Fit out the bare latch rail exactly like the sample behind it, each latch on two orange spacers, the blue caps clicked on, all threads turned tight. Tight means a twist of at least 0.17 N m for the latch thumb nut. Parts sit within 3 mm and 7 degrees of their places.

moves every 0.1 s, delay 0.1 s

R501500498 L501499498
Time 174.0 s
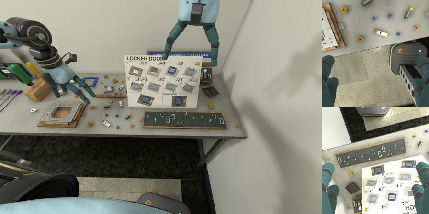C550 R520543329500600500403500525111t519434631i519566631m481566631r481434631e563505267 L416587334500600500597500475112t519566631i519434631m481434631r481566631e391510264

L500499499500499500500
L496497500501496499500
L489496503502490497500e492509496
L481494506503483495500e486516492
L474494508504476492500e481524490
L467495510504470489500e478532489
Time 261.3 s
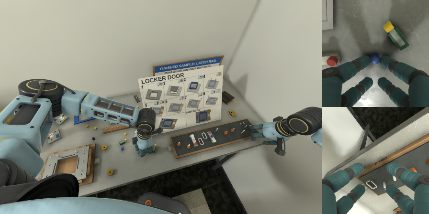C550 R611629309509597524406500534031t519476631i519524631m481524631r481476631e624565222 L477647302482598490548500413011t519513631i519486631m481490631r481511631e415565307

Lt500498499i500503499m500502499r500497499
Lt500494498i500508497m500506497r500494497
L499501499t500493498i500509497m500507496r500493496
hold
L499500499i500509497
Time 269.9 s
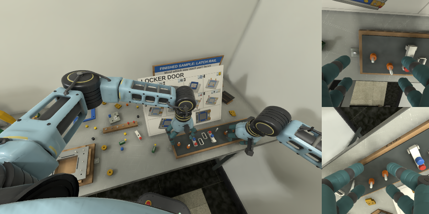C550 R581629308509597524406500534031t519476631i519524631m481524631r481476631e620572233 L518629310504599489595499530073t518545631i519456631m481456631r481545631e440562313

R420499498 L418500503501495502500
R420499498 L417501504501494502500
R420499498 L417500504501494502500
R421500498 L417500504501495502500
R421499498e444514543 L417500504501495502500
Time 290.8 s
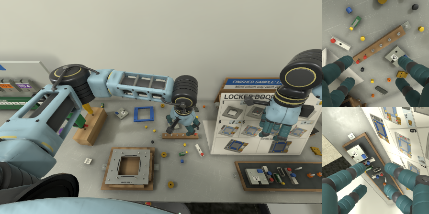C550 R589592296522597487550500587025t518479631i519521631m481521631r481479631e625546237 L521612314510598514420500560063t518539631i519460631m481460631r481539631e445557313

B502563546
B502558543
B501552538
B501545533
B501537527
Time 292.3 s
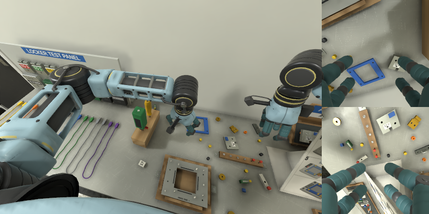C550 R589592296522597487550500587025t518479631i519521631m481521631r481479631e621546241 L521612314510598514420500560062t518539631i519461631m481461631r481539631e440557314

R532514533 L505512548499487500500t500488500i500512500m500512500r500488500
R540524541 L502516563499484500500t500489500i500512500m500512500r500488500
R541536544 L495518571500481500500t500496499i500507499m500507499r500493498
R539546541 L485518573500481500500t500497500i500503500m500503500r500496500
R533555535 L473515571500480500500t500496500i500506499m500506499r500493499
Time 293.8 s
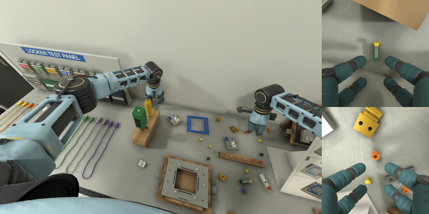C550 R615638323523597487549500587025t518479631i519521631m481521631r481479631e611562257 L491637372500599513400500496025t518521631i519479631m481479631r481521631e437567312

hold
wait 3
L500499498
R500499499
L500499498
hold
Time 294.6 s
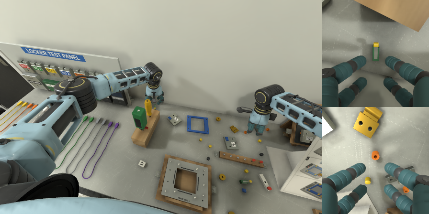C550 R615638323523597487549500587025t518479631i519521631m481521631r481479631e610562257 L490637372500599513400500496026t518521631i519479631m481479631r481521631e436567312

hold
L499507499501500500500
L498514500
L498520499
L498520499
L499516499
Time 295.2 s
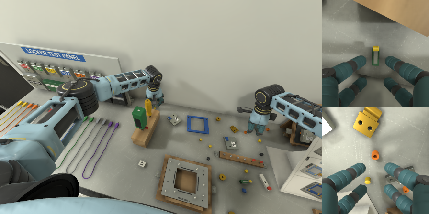C550 R615638323523597487549500587025t518479631i519521631m481521631r481479631e610562257 L490642372500599514400500496026t518521631i519479631m481479631r481521631e437569311

L499511499
L499506499
hold
hold
hold
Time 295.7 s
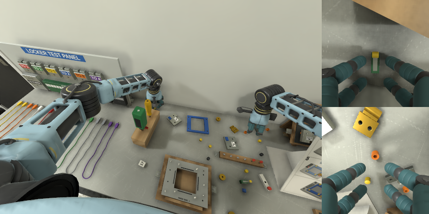C550 R615638323523597487549500587025t518479631i519521631m481521631r481479631e610562257 L490646372500599514400500496026t518521631i519479631m481479631r481521631e439571311

R499506496500510500500
R499514495500519500500
R499520495500522500500
R500521497500518500500
R499517498500511499500
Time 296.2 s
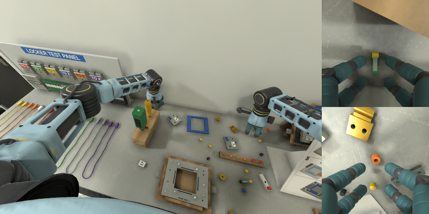C550 R615643322520597483565500576025t518479631i519521631m481521631r481479631e609565258 L490646372500599514400500496026t518521631i519479631m481479631r481521631e439571311

R499512499
hold
hold
hold
L500500499
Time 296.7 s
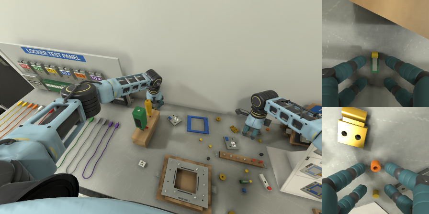C550 R615646322519596482570500571025t518479631i519521631m481521631r481479631e607567260 L490646372500599514400500496026t518521631i519479631m481479631r481521631e439571311

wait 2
Rt500504500i500496500m500495500r500504500 Lt500496500i500505500m500505500r500495500
hold
Rt500505500i500496500m500495500 Lt500495500i500505500m500505500r500495500
Rt500505500i500496500m500495500r500504500 Lt500496500i500505500m500505500r500495500
Ri500496500m500495500r500504500 Lt500496500i500505500m500505500r500495500
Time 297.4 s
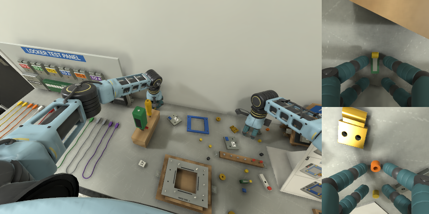C550 R615646322519597482570500571019t518482631i519518631m481517631r481482631e607567260 L490646372500599514400500496017t518517631i519484631m481484631r481516631e439571311

Rt500505500i500496500m500495500 Lt500495500i500505500m500505500r500495500
Rt500505500i500496500m500495500r500504500 Lt500496500i500505500m500505500r500495500
Ri500496500m500495500r500504500 Lt500501500i500501500m500505500r500495500
Rt500499500i500501500m500495500r500504500 Lt500501500m500505500r500495500
Rm500495500r500504501 Li500500499m500505500r500495500
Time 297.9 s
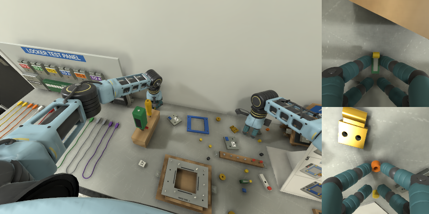C550 R615646322519597482570500571010t518488631i519515631m481510631r481488631e607567260 L490646372500599514400500496009t518513631i519488632m481491631r481509631e439571311

Rm500496500r500504501 Lt500495499i500507498m500504498r500496498
Rr500504500 Lt500492497i500510496m500507496r500493496
Rt501500500i500499500r500502499
Rt500503499i500494498m500494497r500506497 Li500510497
Rt500505499i500492498m500491496r500508496 Lt500494498i500510496
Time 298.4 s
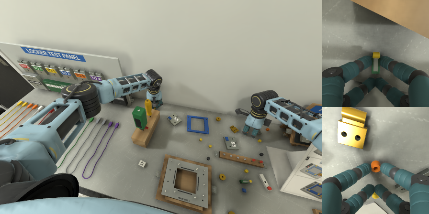C550 R615646322519597482570500571011t518487631i519515631m481506632r481492632e607567260 L490646372500599514400500496007t518512631i519489631m481494630r481506630e439571311

hold
R500497499 L500496499
R500492499t500505498 L500489499
R496478493500499500500t500504498i500494498m500493497r500507497 L498472498500511500500
R488461483500497500500t500503499i500496498m500495498r500505498 L495448496500530500500
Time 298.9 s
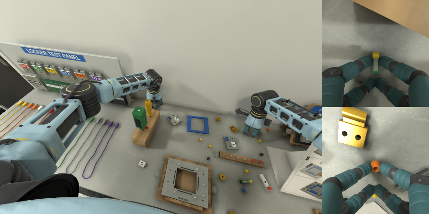C550 R615646322519596482570500572009t518488631i519513631m481505631r481493631e607567259 L490645372500599514400500496007t518512631i519489631m481494630r481506630e438570311

R479454468500496500500e526477473 L490429492500547500500
R471458453500495500500e528478465 L487420487500556500500
R469470440499495500500i500495498 L490419480500560500500
R471482432499494501500i500494498m500494497r500506498 L497421472500561500500
R478491427499494501500t500504499i500493498m500493497r500507497 L509426464500562500500
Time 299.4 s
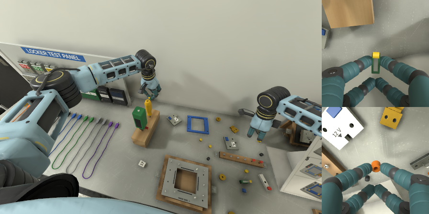C550 R607631309520597484566499575009t518488631i519514631m481505631r481492631e618559247 L488619369508599512416500554007t518512631i519489631m481494630r481506630e425559311

R487497423499494501500t500504498m500492496 L522431458500562501500
R497499421498495501500t500505498i500492497r500508496 L535440453500562501500
R507500421498495501500 L544449449499562501500e523478506
R517500424498495500500m500492496 L550463443499562501500
R525500426499494500500 L552477438499562500500
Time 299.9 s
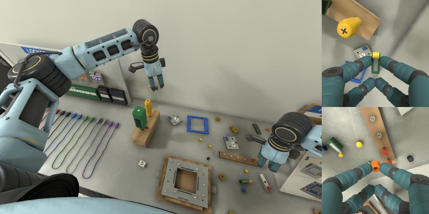C550 R602629279521597486559499581008t518488630i519513631m481504631r481493631e625556221 L497591352514599502489499599007t518512631i519489631m481494630r481506630e424549312

R529499434499495500500 L550492434499562500500
R527499447499496500500 L545506430499561500500
R520499464499497500500 L535520428499560500500
R511499481t500504499i500493498m500493497r500507497 L524533429499559499500
Rt500502499i500496498m500495498r500505498 L512545433499552499500
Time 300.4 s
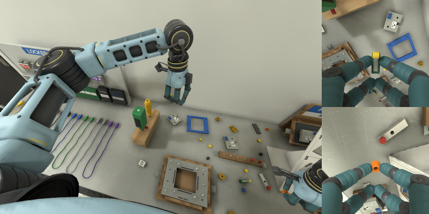C550 R613629254522597487553499585008t518488630i519513631m481504631r481493631e621549193 L517588325509599491570500571007t518512631i519489631m481494630r481506630e438548315

L501555438499540499500
L494565447499526499500
Ri500495499 L490572458
L490570470
L492560481500502500500
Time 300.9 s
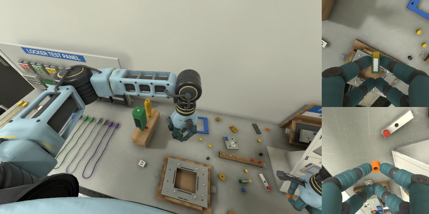C550 R614629252522597486552500585009t518488630i519514630m481505631r481492631e621549190 L519612300503599487597500524007t518512631i519489631m481494630r481506630e441560314

L495543490
L497523495
L498509498
hold
hold
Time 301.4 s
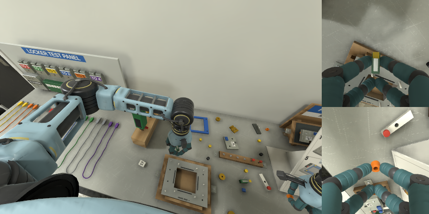C550 R614629252522597486553500585009t518488630i519514631m481505631r481492631e621549190 L517629295503599487598500522007t518512631i519489631m481494630r481506630e440567312

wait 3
L498500500
hold
L498500500
hold
hold
B500498499
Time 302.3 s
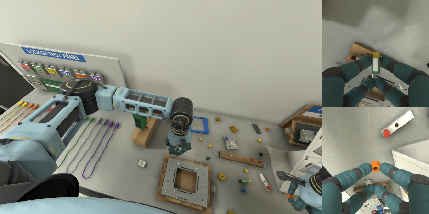C550 R614629252522597486553500585009t518488630i519514631m481505631r481492631e621549190 L517629296503599487597500522007t518512631i519489631m481494630r481506630e440568312

B500493496
B500486492
B499479487
R502501498 B499472483
B498465479
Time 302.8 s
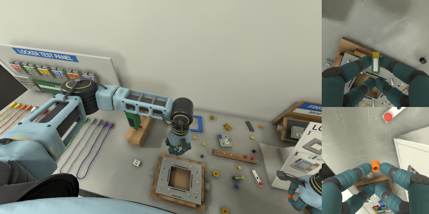C550 R615629252523596486553500585009t518488630i519514631m481505631r481492631e620549191 L517629295503599486597500522007t518512631i519489631m481494630r481506630e439567312

B498459476
B498454473
B497450470
B497446467
B497443465
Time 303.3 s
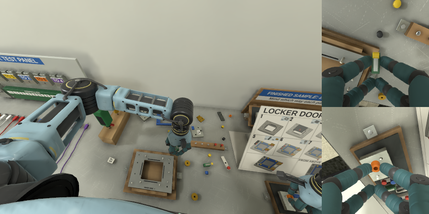C550 R614629252522596486553500585009t518488630i519514631m481505631r481492631e618549192 L517629295503599487597500522007t518512631i519489631m481494630r481506630e436567312

B497440464
B496439463
B496438463
B496438463
B496439463
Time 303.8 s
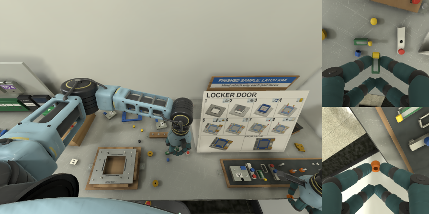C550 R614629252522597486553500585009t518488630i519514631m481505631r481492631e617549193 L517629295503599487597500522007t518512631i519489631m481494630r481506630e435567312

B497441464
B497444466
B497448469
B497452472
B498457474
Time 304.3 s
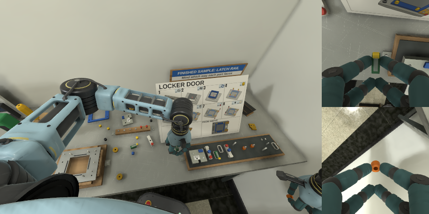C550 R614629252522597486553500585009t518488630i519514631m481505631r481492631e618549192 L516629296503599487597500522007t518512631i519489631m481494630r481506630e435567312

B498463477
B499469481
B499476486
B500483490
B500490494
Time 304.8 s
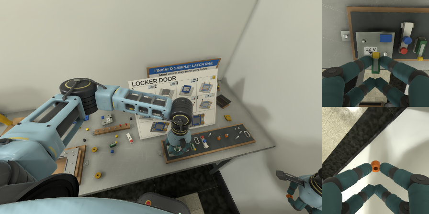C550 R613629252522597486553500585009t518488630i519514631m481505631r481492631e620549191 L516629296503599487597500522007t518512631i519489631m481494630r481506630e438568313

hold
hold
L508499505
L520499512t500490496i500517492m500513493r500487493
L536499521t500484492i500526486m500521487r500478487
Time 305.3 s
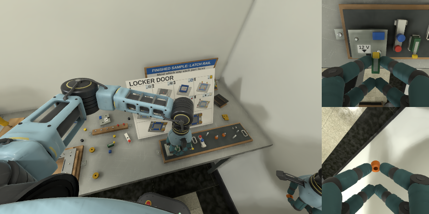C550 R614629252523596486552500585009t518488630i519514631m481505631r481492631e621549190 L518629297503599487597500522007t518512631i519489631m481494630r481506630e441568312

L546501527500501500500t500481491i500529483m500525484r500475484
L550509530
L547518529m500524485
L535525522501501498500
L521527514
